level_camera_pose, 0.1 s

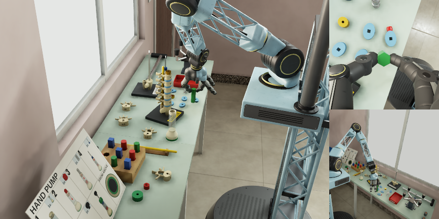R 173 916 1765, 1 92 39, 100 -4 7, 17, tips 0 -22 175, 30 108 169, 0 18 177, -30 108 170. Camera 1815, 1 51 86, 100 -2 0
R543729691501592539600496507017t500500500i500500500m500500500r500500500

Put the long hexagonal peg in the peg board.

R541718691498592539599496514001t500519492i500492505m500472487r500501499
